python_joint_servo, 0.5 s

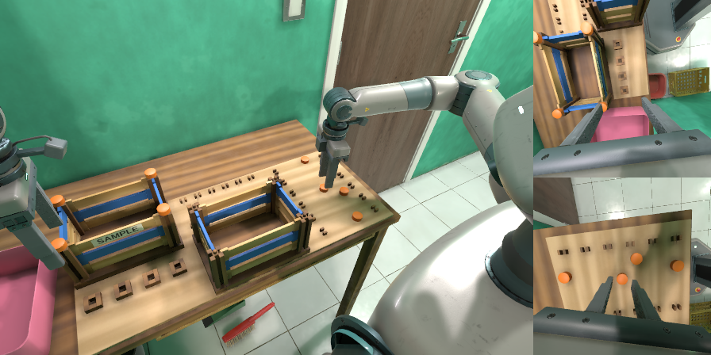R joints 90 47 -94 114 -91 86 -3, 552 -236 58, 0 0 -100, -94 35 0, 43. L joints 112 65 -96 100 102 -103 -59, 553 449 238, 0 0 -100, -100 9 0, 90. Torso joints 626. Camera 61 303 713, 62 -40 -68, -54 -84 1
right.servo_j([1.578, 0.824, -1.644, 1.987, -1.597, 1.509, -0.051])
right.gripper.move(0.043)
left.servo_j([1.961, 1.135, -1.668, 1.747, 1.780, -1.794, -1.034])
left.gripper.move(0.090)
torso.move(0.626)

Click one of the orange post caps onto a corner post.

right.servo_j([1.563, 0.823, -1.664, 1.986, -1.616, 1.485, -0.051])
left.servo_j([1.964, 1.134, -1.667, 1.744, 1.781, -1.797, -1.035])
torso.move(0.624)
